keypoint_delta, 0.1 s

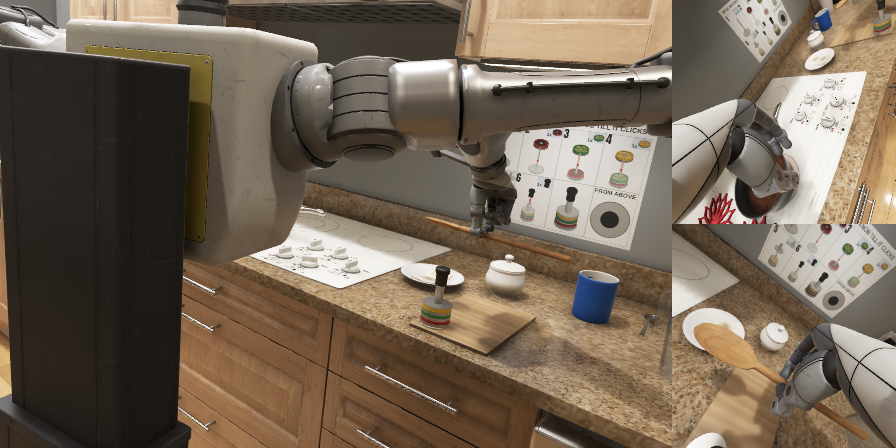R 312 252 1015, 0 100 0, 66 0 75, 0, tips 18 39 122, 19 61 124, 7 49 68, -11 47 60. L -262 217 1347, 0 100 0, -97 0 -26, 32, tips 15 -27 134, 25 -75 135, 7 -75 135, -12 -75 132. Base. Camera 424, 3 25 97, 99 -10 0

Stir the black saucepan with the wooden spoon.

R500500500t497506498i501494497m500499501r500500500 L500500500495500498504500500t500500500m500500500r500500500
